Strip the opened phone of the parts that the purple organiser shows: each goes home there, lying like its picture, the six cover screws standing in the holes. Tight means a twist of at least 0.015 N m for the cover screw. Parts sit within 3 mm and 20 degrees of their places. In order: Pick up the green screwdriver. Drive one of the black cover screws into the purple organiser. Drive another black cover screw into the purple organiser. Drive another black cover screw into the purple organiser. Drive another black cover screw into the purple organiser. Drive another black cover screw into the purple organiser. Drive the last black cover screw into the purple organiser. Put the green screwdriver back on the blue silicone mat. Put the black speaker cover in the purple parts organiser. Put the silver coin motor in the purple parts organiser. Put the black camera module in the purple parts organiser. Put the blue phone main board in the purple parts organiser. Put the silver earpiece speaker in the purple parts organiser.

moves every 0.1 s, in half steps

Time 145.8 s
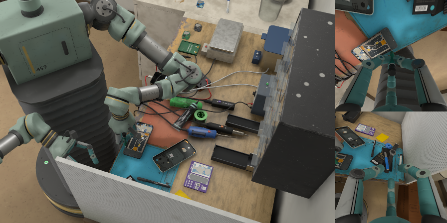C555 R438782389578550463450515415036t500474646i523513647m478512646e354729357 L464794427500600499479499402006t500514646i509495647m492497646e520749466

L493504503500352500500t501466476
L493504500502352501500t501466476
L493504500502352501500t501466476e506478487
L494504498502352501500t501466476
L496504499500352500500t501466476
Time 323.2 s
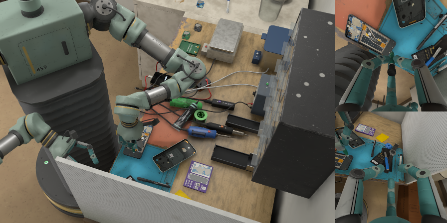C555 R438782389578550463450515415036t500474646i523513647m478512646e354729357 L472792419500600500562500422006t500514646i509495647m492497646e522744466

L503498502500646500500e486536510
L502498501499646502500
L500498500500646500500
L501498498498646499500e481538504
L501496498498646499500
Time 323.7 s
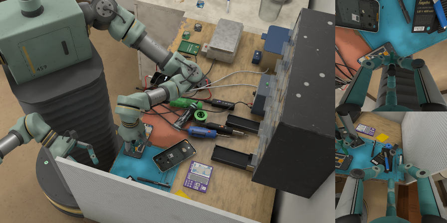C555 R438782389578550463450515415036t500474646i523513647m478512646e354729357 L473793419500600500461500408006t500514646i509495647m492497646e519751468

L499496497500646500500e475542503
L498498499500638500500
L498500499500598500500
L499502502
L499502502500516500500
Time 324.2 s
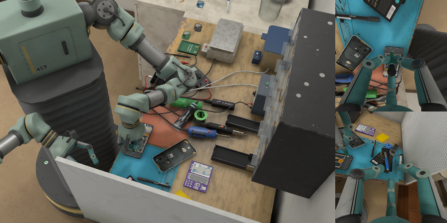C555 R438782389578550463450515415036t500474646i523513647m478512646e354729357 L473793418500600500405500468006t500514646i509495647m492497646e515758469

L499500502t500471481i476521479m523520479
Lt500474484i480519483m519518483
hold
Lt500473483
Lt500471481
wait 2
L499500502t500472482e504494498
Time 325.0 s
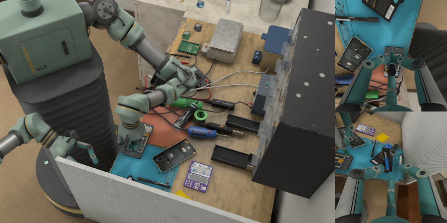C555 R438782389578550463450515415036t500474646i523513647m478512646e354729357 L473793418500600500405500470007t500514646i510495647m492497646e515758469

L501502503e506494499
L501506503e504494501
L502506501500492500500e503498502
L499504502500452500500e507490500
L498504503500406500500t500470480i476520479m523520479
